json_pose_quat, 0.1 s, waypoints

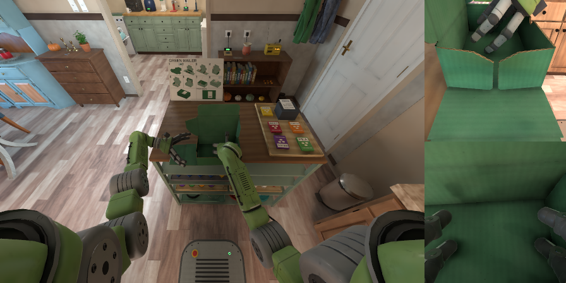R 600 -69 929, 68 -1 -73, -1 -100 0, 88, tips 18 -52 147, 18 52 146, -18 52 147, -18 -52 147. L 576 132 948, -1 -95 -31, -100 1 0, 126, tips 19 94 133, 18 -94 134, -18 -94 134, -18 94 133. Base. Head 0 50. Camera 108 1 1574, 64 0 -77, 0 -100 0
{"right": {"position": [0.600, -0.069, 0.929], "rotation": [0.001, 0.931, -0.004, 0.366], "gripper": 0.088, "thumb": [0.018, -0.052, 0.147], "index": [0.018, 0.052, 0.146], "middle": [-0.018, 0.052, 0.147], "ring": [-0.018, -0.052, 0.147]}, "left": {"position": [0.576, 0.132, 0.948], "rotation": [0.417, 0.570, -0.574, 0.414], "gripper": 0.126, "thumb": [0.019, 0.094, 0.133], "index": [0.018, -0.094, 0.134], "middle": [-0.018, -0.094, 0.134], "ring": [-0.018, 0.094, 0.133]}, "base": [0.000, 0.000, 0.000], "head": [0.001, 0.874]}

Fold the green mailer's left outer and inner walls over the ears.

{"right": {"position": [0.598, -0.071, 0.917], "rotation": [0.004, 0.934, -0.004, 0.358]}, "left": {"position": [0.571, 0.147, 0.953], "rotation": [0.426, 0.622, -0.529, 0.390], "thumb": [0.019, 0.079, 0.143], "index": [0.018, -0.081, 0.142], "middle": [-0.018, -0.079, 0.144], "ring": [-0.018, 0.080, 0.143]}, "head": [0.003, 0.874]}
